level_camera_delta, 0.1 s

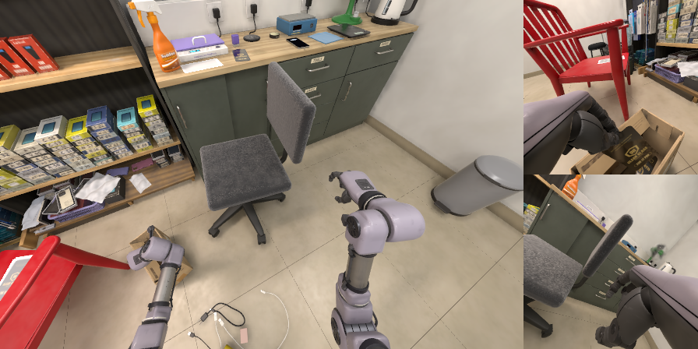R 247 492 310, -5 92 39, -11 -39 91, 31, tips 14 15 124, 23 79 126, 5 43 74, -11 40 66, -27 37 59. L -519 832 191, -21 92 34, 88 3 48, 0, tips 15 -43 124, 21 -53 126, 5 -52 125, -12 -43 56, -28 -40 51. Base. Head -3 53. Camera 1144, 0 80 60, 100 0 0

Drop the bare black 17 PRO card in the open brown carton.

R500500500500500500501t500500500i500500500m500500500r500500500l500500500 L500546500500500500500t505470485i498520490m500514492r500500500l500500501 B500500500
